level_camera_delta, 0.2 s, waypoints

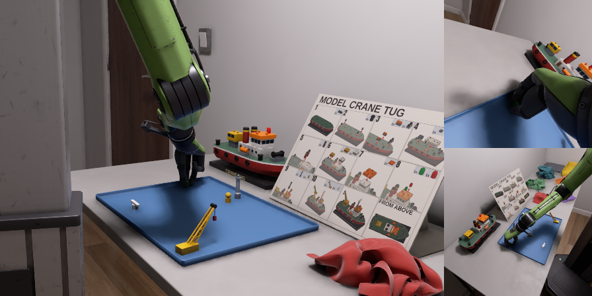R -86 377 1272, 0 100 -1, 36 1 93, 6, tips 15 34 125, 24 56 126, 6 55 126, -10 40 66. Base. Camera 397, 1 22 98, 100 -2 0

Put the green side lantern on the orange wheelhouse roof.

R500500500500500500494t501512496i499500498m500498498r500500497 B500500500
